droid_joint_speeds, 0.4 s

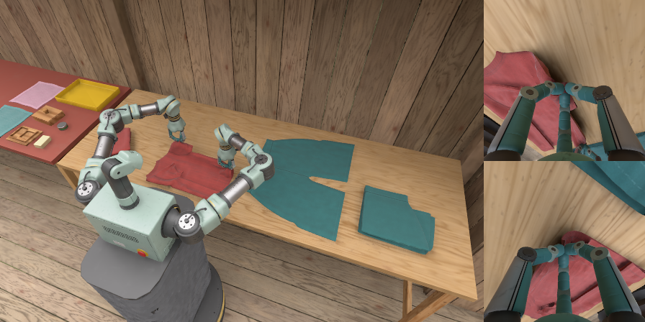R joints 98 31 -99 95 -117 100 33, 537 -149 51, 6 0 -100, -100 1 -6, 0, tips 0 -8 143, 8 4 143, -7 3 143. L joints 103 25 -102 75 -111 104 22, 593 157 95, 3 0 -100, 100 10 3, 2, tips 0 10 144, 7 -4 143, -8 -4 143. Torso joints 243. Base. Camera -402 -613 1226, 62 26 -74, 35 -93 -3

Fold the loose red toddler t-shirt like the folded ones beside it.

[0.03, 0.09, 0.02, 0.31, -0.13, -0.03, 0.25, 0.86, 0.000, 0.000, 0.000, 0.000, 0.000, 0.000, 0.000, 0.000, 0.000, 0.13, 0.18, 0.06, 0.49, -0.03, 0.04, 0.25, 0.86, 0.000, 0.000, 0.000, 0.000, 0.000, 0.000, 0.000, 0.000, 0.000, 0.000, 0.000, 0.000, 0.000]
